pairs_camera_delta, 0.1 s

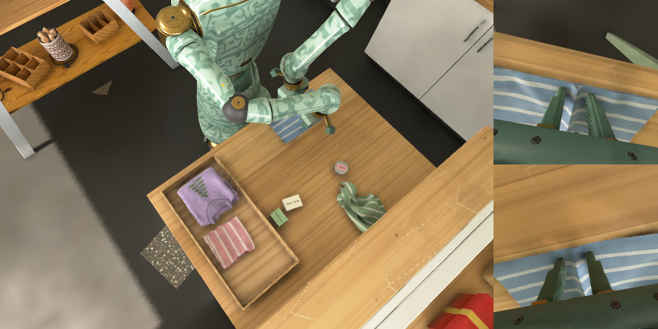R 236 -163 1118, -10 21 97, -80 57 -20, 29. L 181 -231 1143, 12 46 88, 80 -57 20, 29. Base. Camera 1011, -1 -34 -94

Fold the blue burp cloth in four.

R: position x=-1 y=+1 z=+2 rotation rx=+0.0 ry=-0.1 rz=+0.0 grip=-3 | L: position x=+0 y=+0 z=+2 rotation rx=+0.2 ry=+0.0 rz=+0.0 grip=-1 | base forward=+0 left=+0 turn_left=+0.0
